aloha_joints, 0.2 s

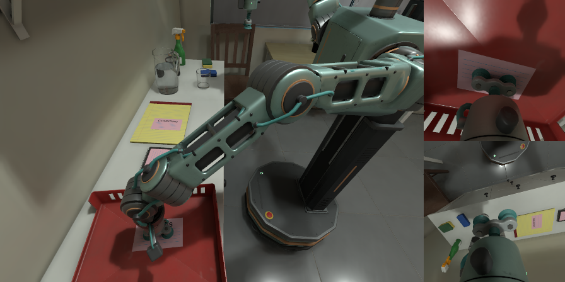R joints 154 34 57 119 72 -48 -12, 408 -214 345, 0 0 -100, 0 100 0, 40. L joints 100 19 -17 49 -21 -50 -87, 654 488 3, -1 1 -100, 99 15 -1, 40. Torso joints 647. Camera 515 681 545, 2 -72 -69, -100 -5 3
[1.752, 0.328, -0.303, 0.856, -0.363, -0.865, -1.517, 1.00, 2.687, 0.586, 0.994, 2.085, 1.250, -0.830, -0.209, 1.00, 0.647]

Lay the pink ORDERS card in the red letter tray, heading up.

[1.777, 0.322, -0.314, 0.880, -0.366, -0.864, -1.517, 1.00, 2.688, 0.587, 0.994, 2.086, 1.250, -0.830, -0.209, 1.00, 0.647]
